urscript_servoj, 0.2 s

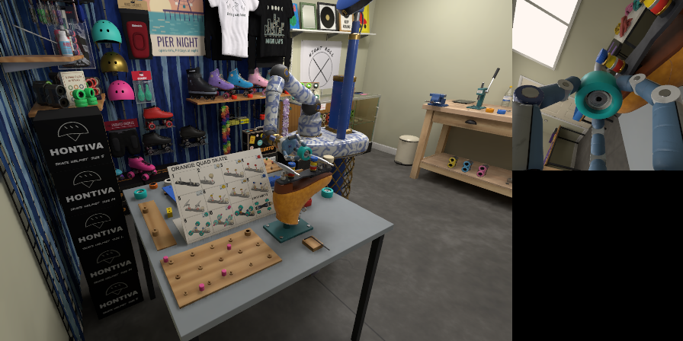R joints -16 50 15 111 103 74 17, 395 450 1039, -15 99 1, -1 0 -100, 52, tips 0 -31 147, 29 17 146, -31 19 146. Torso joints 571. Base. Camera 1002 1356 1424, -36 -84 -40, -92 40 0
servoj([-0.2760, 0.8659, 0.2674, 1.9405, 1.7984, 1.2890, 0.2966])
rq_move(162)
set_thumb([0.000, -0.031, 0.147])
set_index([0.029, 0.017, 0.146])
set_middle([-0.031, 0.019, 0.146])
set_torso([0.571])
set_base([0.000, 0.000, 0.0000])

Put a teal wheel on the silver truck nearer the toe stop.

servoj([-0.2812, 0.8677, 0.2710, 1.9390, 1.8042, 1.2839, 0.2939])
rq_move(189)
set_thumb([0.000, -0.017, 0.142])
set_index([0.013, 0.008, 0.140])
set_middle([-0.014, 0.007, 0.140])
